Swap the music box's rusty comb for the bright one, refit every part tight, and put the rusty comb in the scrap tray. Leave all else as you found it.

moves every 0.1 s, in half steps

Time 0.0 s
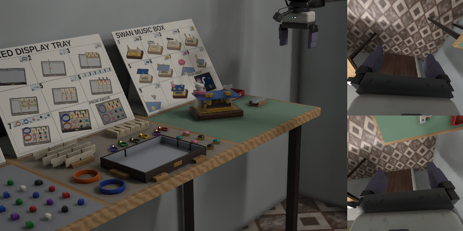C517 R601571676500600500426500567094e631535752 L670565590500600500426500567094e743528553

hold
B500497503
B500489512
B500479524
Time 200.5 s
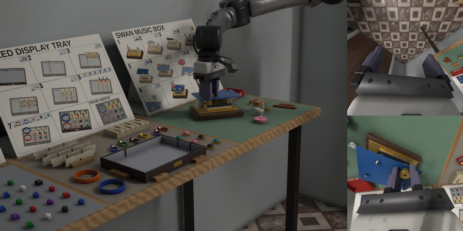C517 R525602635500600500436500423024e553545711 L674565607500600500401500513094e755528617

R500500500500606500500
R500500498500606500500
R500500498500604500500
R500500498500604500500
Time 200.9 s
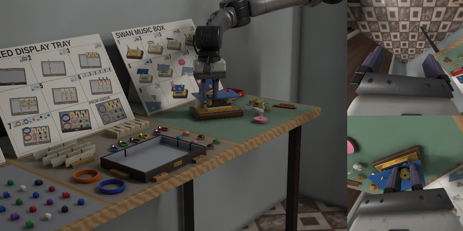C517 R525602635500600500400500502024e553545711 L674565607500600500401500513094e755528617

R500500498500606500500
R500500498500606500500
R500500498500604500500
R500500498500604500500e500498500
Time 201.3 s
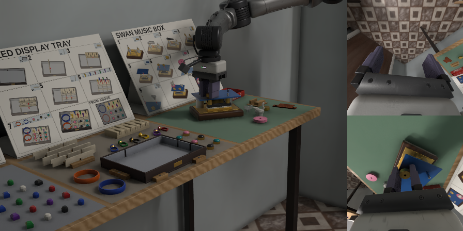C517 R525602635500600500432500573024e553546711 L674565607500600500401500513094e755528617

R500500498500604500500
R500500498500606500500
R500500500500604500500
R500500500500590500500
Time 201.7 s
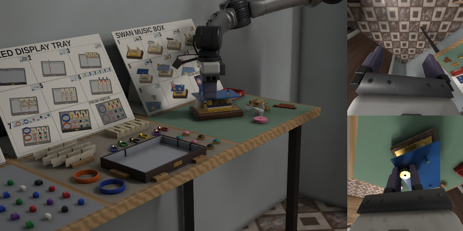C517 R525602635500600500505500600024e553546711 L674565607500600500401500513094e755528617

R500500500500576500500
R500500500500570500500
R500500500500568500500
R500500500500568500500e498494498
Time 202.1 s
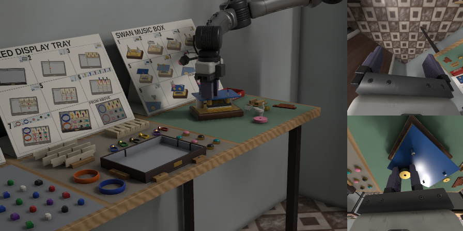C517 R525602635500600500556500583024e553547711 L674565607500600500401500513094e755528617

R500500500500564500500
R500500500500540500500
R500500500500516500500
hold
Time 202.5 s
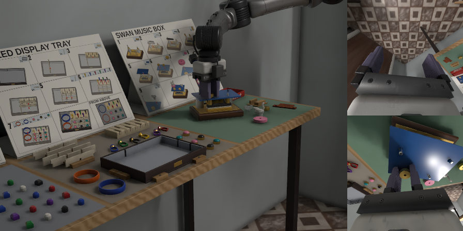C517 R525602635500600500579500562024e553546711 L674565607500600500401500513094e755528617

hold
R500500500500502500511
hold
hold
hold
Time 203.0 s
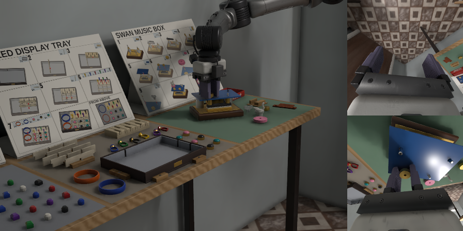C517 R525602635500600500579500561029e553546711 L674565607500600500401500513094e755528617

hold
hold
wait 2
R500484500
R502468502500494500500
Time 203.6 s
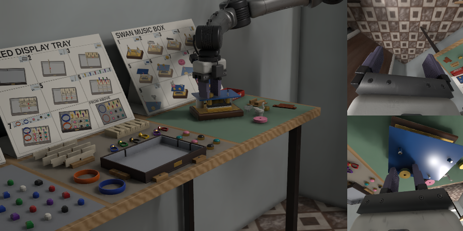C517 R525601635500600500579500561035e553546711 L674565607500600500401500513094e755528617

R516462507500474500500
R535464511500450500500
R553478517500428500500
R562492521500414500500
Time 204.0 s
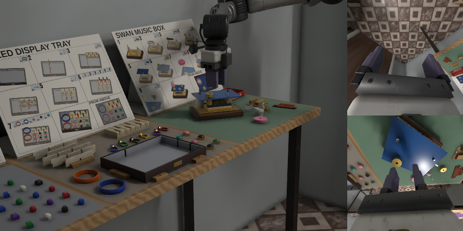C517 R532594637500600500553501585035e551541717 L674565607500600500401500513094e755528617

R564504523502408500500
R564510523502406500500
R566514523500406498500
R564516523500408498500
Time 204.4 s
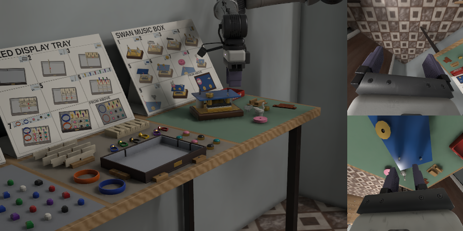C517 R546595642500600500485500599035e550537723 L674565607500600500401500513094e755528617

R564520523500410500500
R564524523500410500500
R562528523502410500500
R562530521502412500500
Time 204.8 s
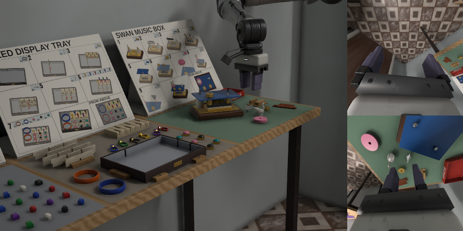C517 R560600647499600500425499566035e550535726 L674565607500600500401500513094e755528617

R557536518500420498500
R548540516500430498500
R534538513500452500500
R518530506500474500500
